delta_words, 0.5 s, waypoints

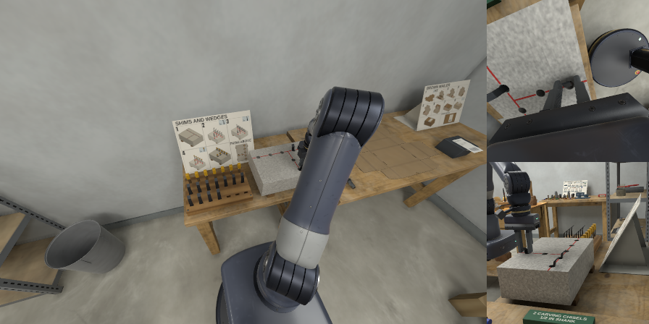R 290 595 518, 0 100 0, 25 0 -97, 26. Base. Camera 699, 0 74 68, 100 0 0

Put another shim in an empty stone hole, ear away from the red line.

R left 53 up 34 near 14 ccw 8 B500500500
